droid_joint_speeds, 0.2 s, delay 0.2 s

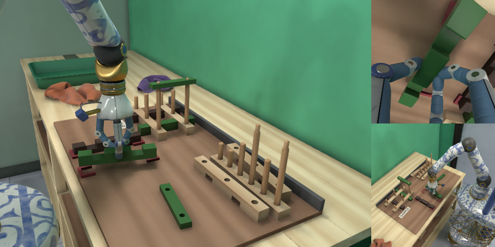R joints -13 26 22 115 -17 44 -33, 406 205 67, -1 -5 -100, 18 98 -5, 20, tips 0 -26 146, 6 13 140, -6 13 140. Torso joints 488. Base. Camera 195 -541 472, 44 81 -40, 88 -47 2

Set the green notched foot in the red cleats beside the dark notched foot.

[-0.06, 0.15, 0.00, -0.06, -0.12, -0.06, -0.10, 0.96, 0.000, 0.000, 0.000, 0.000, 0.000, 0.000, 0.000, 0.000, 0.000, 0.000, 0.000, 0.000, 0.00]
